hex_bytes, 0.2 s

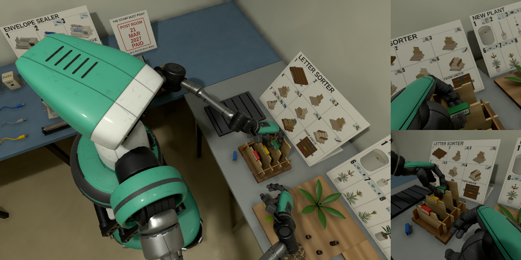R 255 933 249, -39 76 52, 75 -6 65, 25, tips 15 27 124, 23 66 125, 6 67 125, -10 40 66, -21 39 59. L 313 928 447, 36 89 -29, -88 22 -42, 13, tips 17 -34 124, 23 -62 126, 8 -61 126, -10 -43 56, -22 -42 51. Base. Camera 1058, -1 87 49, 100 2 0

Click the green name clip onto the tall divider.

8C68349636B6793915BD080080080080080080080080080080080080080080080084F7FF725800800800D358008008008008008007FA7F37F9800800800800800800800800800
